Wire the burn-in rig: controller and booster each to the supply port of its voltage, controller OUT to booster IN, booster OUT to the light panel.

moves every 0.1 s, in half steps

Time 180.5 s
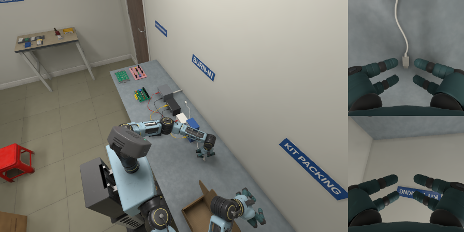C550 R591686284581558512477514596025t519480609i519520609m481520609r481480609e521686213 L562773382500600500599500517025t519521609i519479610m481479609r481521609e489711405

L495516512
L493534520498498500500
L491548526
L491556524
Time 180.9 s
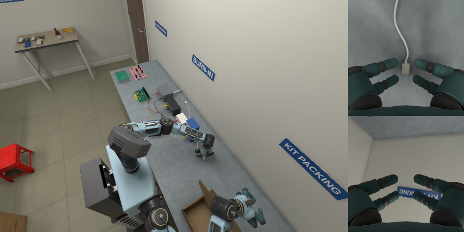C550 R591686284581558512477514596025t519480609i519520609m481520609r481480609e521686213 L562779385500600499598500518025t519521609i519479610m481479609r481521609e488713406

L493556518500498498500
L496546508
L496534504
hold
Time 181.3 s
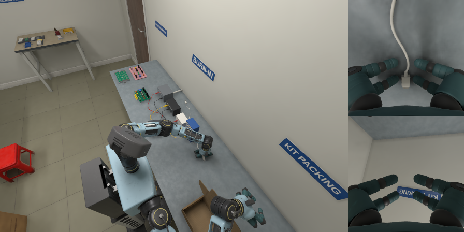C550 R591686284581558512477514596025t519480609i519520609m481520609r481480609e521686213 L561786386500600500598500518025t519521609i519480609m481479609r481521609e488716405

hold
hold
Li500499500
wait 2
Lt500495500i500504500m500505500r500495500
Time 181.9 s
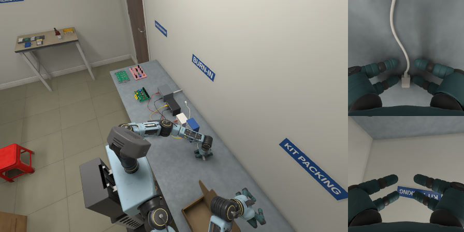C550 R591686284581557512477514596025t519480609i519520609m481520609r481480609e521686213 L561786386501600499598499518025t519521609i519479608m481479609r481521609e488716405

hold
hold
L496506500t500496501i500504501m500504501r500496501
Lt500496501i500504501m500504501r500496501
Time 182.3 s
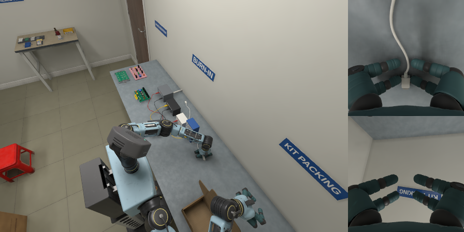C550 R591686284581557512477514596025t519480609i519520609m481520609r481480609e521686213 L561786387501600500598499519014t519515608i519484608m481484608r481515609e488716404

Lt500496501i500504501m500504501r500496501
Lt500495501i500504501m500499501r500501501
Lt500495500i500504500
Lt500495500i500505500
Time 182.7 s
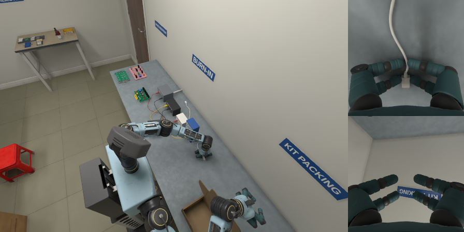C550 R591686284581557512477514596025t519480609i519520609m481520609r481480609e521686213 L561786387501600499598499519004t519509609i519489608m481485608r481515609e488716404

Lt500495500i500504500r500501500
Lt500496501i500504501
Lt500496501i500504501
Lt500500501
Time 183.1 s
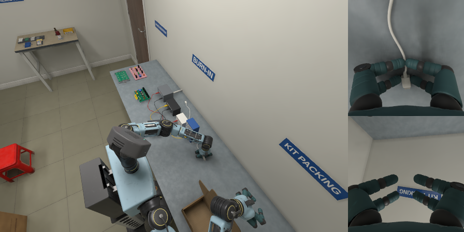C550 R591686284581557512477514596025t519480609i519520609m481520609r481480609e521686213 L561786387501600500598499518000t519506609i519491609m481484609r481516609e488716404

Lt500499500i500501500m500501500r500499500
Lt500497497i500505496m500505497r500495497
Lt500494496i500508494m500509495r500491495
Lt500493494i500510492m500511493r500489493
